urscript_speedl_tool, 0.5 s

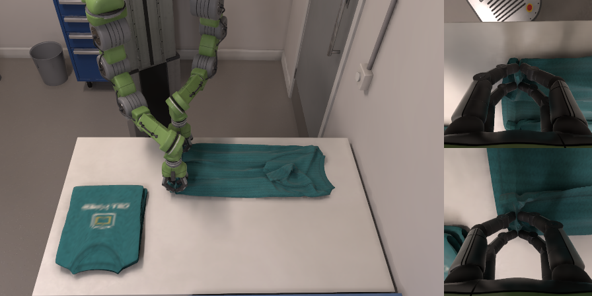R -144 1310 952, 0 100 0, 100 0 -2, 0, tips 18 -9 144, 18 7 144, -18 7 143, -18 -8 143. L -139 1309 1153, 0 100 0, 100 0 -1, 0, tips 19 9 145, 18 -6 143, -18 -8 144, -18 8 143. Base. Camera 1336, 2 75 66, 100 -3 0

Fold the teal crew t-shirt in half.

speedl(in_tool([-0.001, 0.037, -0.072, 0.00, 0.00, 0.00]), a=5) # right
rq_move(255) # right
set_thumb([0.000, 0.000, 0.000]) # right
set_index([0.000, 0.000, 0.000]) # right
set_middle([0.000, 0.000, 0.000]) # right
set_ring([0.000, 0.000, 0.000]) # right
speedl(in_tool([-0.001, 0.037, -0.071, 0.00, 0.00, 0.00]), a=5) # left
rq_move(255) # left
set_thumb([0.000, 0.000, 0.000]) # left
set_index([0.000, 0.000, 0.000]) # left
set_middle([0.000, 0.000, 0.000]) # left
set_ring([0.000, 0.000, 0.000]) # left
set_base([0.000, 0.000, 0.000])
